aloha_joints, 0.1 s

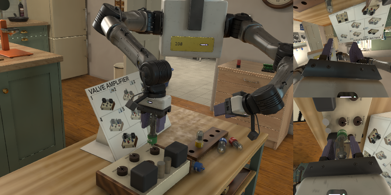R joints 98 24 -122 69 108 -66 -109, 649 -200 208, 1 0 -100, -54 -84 -1, 42. L joints 77 19 -92 57 141 -92 -126, 549 50 222, -64 -56 -52, 48 -83 30, 47. Torso joints 351. Base. Camera 1469 -243 602, -94 2 -34, 1 100 4
[1.342, 0.324, -1.614, 0.993, 2.453, -1.598, -2.202, 0.51, 1.711, 0.425, -2.131, 1.201, 1.885, -1.150, -1.899, 0.45, 0.351, 0.000, 0.000, 0.000]

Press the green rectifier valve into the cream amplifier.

[1.343, 0.325, -1.613, 0.994, 2.454, -1.598, -2.201, 0.51, 1.662, 0.406, -2.137, 1.135, 1.889, -1.131, -1.919, 0.34, 0.350, 0.000, 0.000, 0.000]
